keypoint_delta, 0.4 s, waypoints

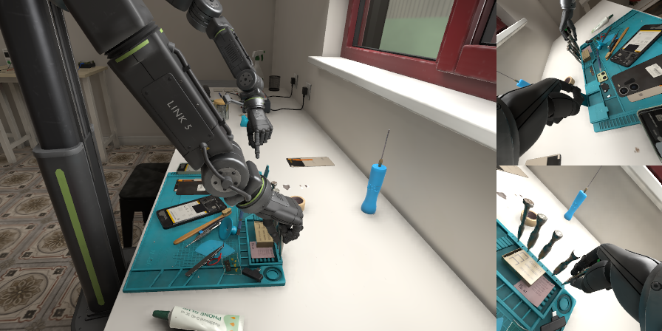R 69 356 410, 6 100 6, 97 -7 23, 2, tips 12 32 104, 20 47 105, 5 47 105, -8 35 52, -18 33 47. L 26 338 781, -5 100 -1, -38 -1 92, 0, tips 28 -65 79, 24 -89 104, 5 -33 54, -8 -32 49, -18 -31 46. Base. Camera 1180, 1 45 89, 100 -2 0

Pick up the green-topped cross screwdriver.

R500505500504499501495500498t500504499i500498499m500499499r500500500l500500500 L501500500499501499499501499t500500500i500497498m500500500r500500500l500500500 B500500500
